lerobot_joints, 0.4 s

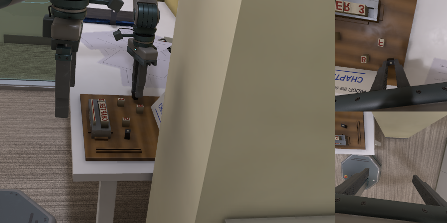R joints 11 81 -15 144 -98 95 -124, 334 -403 273, 0 0 -100, 0 -100 0, 128. L joints 82 25 -124 102 72 -56 -72, 521 121 47, 0 0 -100, -39 92 0, 19. Torso joints 811. Camera 404 -1240 686, 15 88 -45, 99 -10 13
{"right_j1.pos": 11.3, "right_j2.pos": 81.1, "right_j3.pos": -15.2, "right_j4.pos": 144.2, "right_j5.pos": -98.1, "right_j6.pos": 94.8, "right_j7.pos": -124.1, "right_grip.pos": 100, "left_j1.pos": 82.0, "left_j2.pos": 24.5, "left_j3.pos": -123.6, "left_j4.pos": 102.3, "left_j5.pos": 72.3, "left_j6.pos": -56.3, "left_j7.pos": -71.8, "left_grip.pos": 15, "t1.pos": 811.0}

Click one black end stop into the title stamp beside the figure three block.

{"right_j1.pos": 11.0, "right_j2.pos": 81.1, "right_j3.pos": -15.3, "right_j4.pos": 144.1, "right_j5.pos": -98.4, "right_j6.pos": 94.6, "right_j7.pos": -124.2, "right_grip.pos": 100, "left_j1.pos": 87.7, "left_j2.pos": 26.3, "left_j3.pos": -121.2, "left_j4.pos": 109.9, "left_j5.pos": 75.4, "left_j6.pos": -60.8, "left_j7.pos": -67.5, "left_grip.pos": 7, "t1.pos": 812.5}
